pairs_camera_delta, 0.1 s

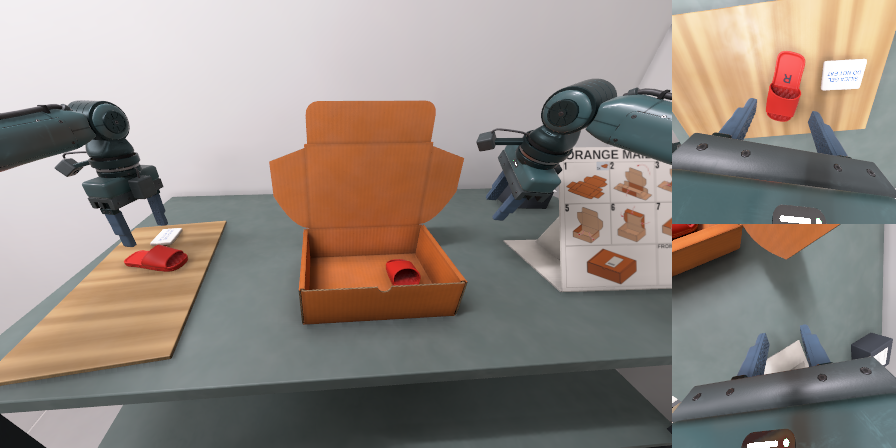R 333 -40 516, -1 59 81, 11 -80 59, 45. L -393 12 515, -1 87 50, 15 -49 86, 73. Base. Head 1 30. Camera 360, 0 -87 -50

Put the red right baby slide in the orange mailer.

R: position x=+0 y=+0 z=+0 | L: position x=+0 y=+27 z=+17 rotation rx=-0.1 ry=-0.5 rz=-0.3 grip=-5 | base forward=+0 left=+0 turn_left=+0.0
